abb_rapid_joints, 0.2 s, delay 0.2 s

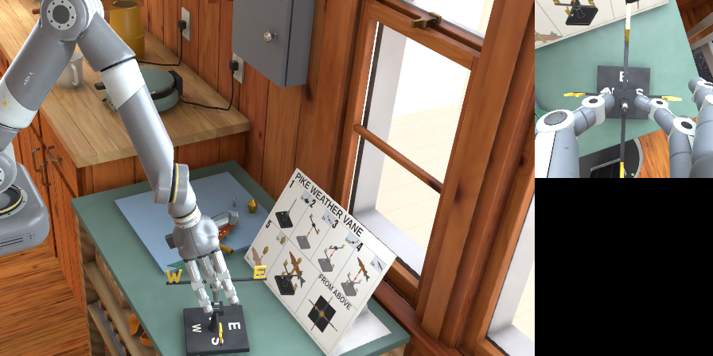R joints 9 28 -35 127 65 26 1, 472 -308 932, 34 -14 -93, -37 -93 0, 27, tips 0 -25 175, 30 95 177, 0 25 178, -30 95 176. Torso joints 787. Base. Camera -104 -1378 1979, 46 71 -54, 86 -51 7
MoveAbsJ [9.1,27.6,-35.2,127.4,65.0,26.3,0.8], vmax, fine, tool0;
g_MoveTo 26.8;
Set_thumb [0.0,-25.3,175.2];
Set_index [30.3,94.7,176.6];
Set_middle [0.0,24.8,178.3];
Set_ring [-30.3,94.8,176.4];
Set_torso [786.9];
Set_base [0.0,0.0,0.0];

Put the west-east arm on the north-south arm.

MoveAbsJ [15.0,33.7,-28.6,127.8,86.4,24.4,-19.3], vmax, fine, tool0;
g_MoveTo 12.3;
Set_thumb [0.0,1.5,163.4];
Set_index [30.3,94.4,176.8];
Set_middle [0.0,-14.3,159.3];
Set_ring [-30.3,94.5,176.6];
Set_base [0.1,0.0,0.0];
